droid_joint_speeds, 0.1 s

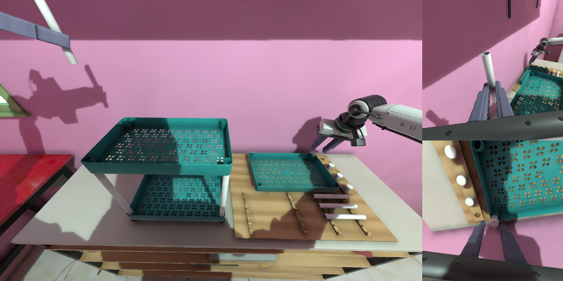R joints 91 56 -98 66 -98 66 -146, 621 -486 90, 33 -12 -94, 36 93 1, 36. L joints 110 73 -69 85 128 -74 151, 522 317 496, 57 -71 -42, -78 -63 0, 13. Torso joints 302. Base. Head 0 40. Camera 156 0 521, 77 0 -64, 0 -100 0

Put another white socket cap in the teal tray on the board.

[0.05, 0.53, 0.03, 0.41, -0.02, 0.04, -0.13, 0.72, -0.01, 0.01, 0.00, -0.01, 0.01, 0.00, -0.01, 1.00, 0.000, 0.000, 0.000, 0.00, 0.00, 0.00]
